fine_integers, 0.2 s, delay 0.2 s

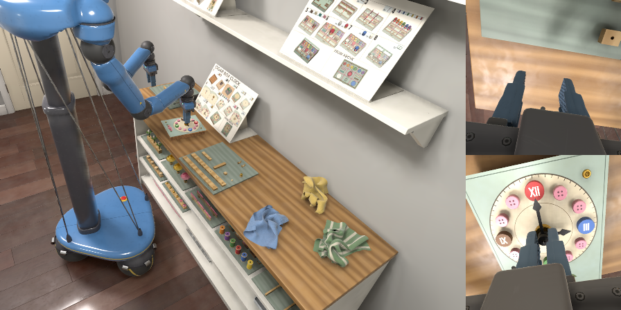R 468 79 864, 0 0 -100, 14 -99 0, 13. L 337 473 904, 6 4 -100, 25 -97 -3, 44. Base. Camera 117 -1449 1862, 31 73 -61, 94 -32 10
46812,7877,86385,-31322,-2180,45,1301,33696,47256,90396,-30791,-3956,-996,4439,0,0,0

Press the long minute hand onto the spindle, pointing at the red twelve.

46729,7888,86351,-31316,-2180,27,2800,33646,47239,90412,-30790,-3956,-1005,4438,17,6,1
